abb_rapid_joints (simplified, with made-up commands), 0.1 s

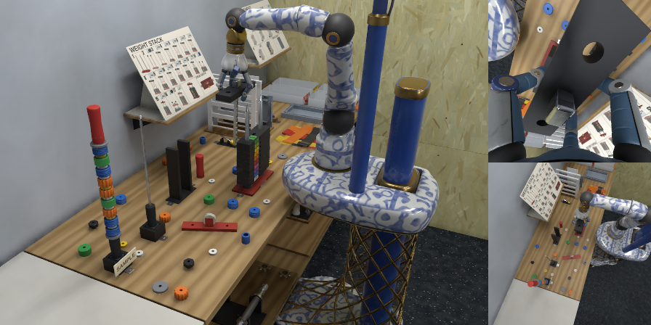R joints -108 21 -107 102 21 81 -2, 401 123 416, 7 2 -100, 100 1 7, 41, tips 0 -40 146, 17 16 144, -17 15 143. Torso joints 586. Base. Camera -309 1477 955, 39 -79 -46, -90 -44 0
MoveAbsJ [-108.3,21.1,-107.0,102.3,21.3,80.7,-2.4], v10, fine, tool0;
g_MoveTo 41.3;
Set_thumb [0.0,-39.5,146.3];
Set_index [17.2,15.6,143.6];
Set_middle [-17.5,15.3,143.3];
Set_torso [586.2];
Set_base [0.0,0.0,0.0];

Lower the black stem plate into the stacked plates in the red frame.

MoveAbsJ [-118.8,24.1,-124.6,105.5,20.6,86.3,-9.5], v800, fine, tool0;
g_MoveTo 26.3;
Set_thumb [0.0,-23.0,142.5];
Set_index [9.4,5.8,139.0];
Set_middle [-9.3,5.4,138.7];
Set_base [0.1,-0.1,0.0];
